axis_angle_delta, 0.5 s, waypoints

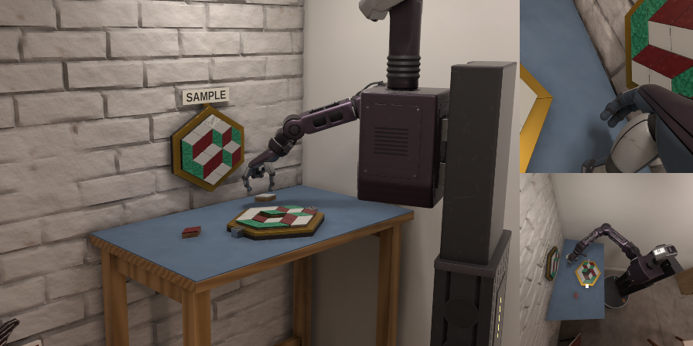R 535 -322 66, -1 1 -100, 95 31 0, 48, tips 13 9 104, 20 70 105, 5 70 106, -8 34 55, -18 33 50. Base. Camera -275 1256 494, 45 -87 -21, -89 -46 0

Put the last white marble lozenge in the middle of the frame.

position: 2.7 -8.2 -0.1; rotation: -0.03 -0.01 -1.00 21.9; gripper: 4.8; thumb: 0.0 0.0 0.0; index: 0.0 0.0 0.0; middle: 0.0 0.1 0.0; ring: 0.0 0.0 0.0; little: 0.0 0.0 0.0
base: 0.0 0.0 0.0
